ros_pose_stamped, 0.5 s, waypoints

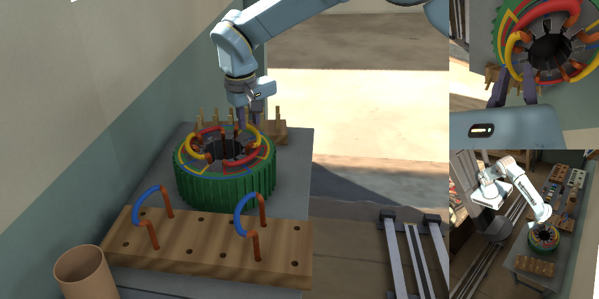R 629 -261 164, -3 -3 -100, 75 66 -4, 25. Base. Camera 475 436 561, 24 -80 -55, -97 -23 -8
pose: {position: {x: 0.6288, y: -0.2605, z: 0.1641}, orientation: {x: -0.410, y: -0.912, z: 0.020, w: 0.006}}
gripper: {position: 0.0250}
base: {forward: 0.0000, left: 0.0000, turn_left: 0.000}

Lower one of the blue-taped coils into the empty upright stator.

pose: {position: {x: 0.6827, y: -0.1727, z: 0.1624}, orientation: {x: 0.018, y: -1.000, z: 0.021, w: -0.002}}
base: {forward: 0.0000, left: 0.0002, turn_left: 0.000}
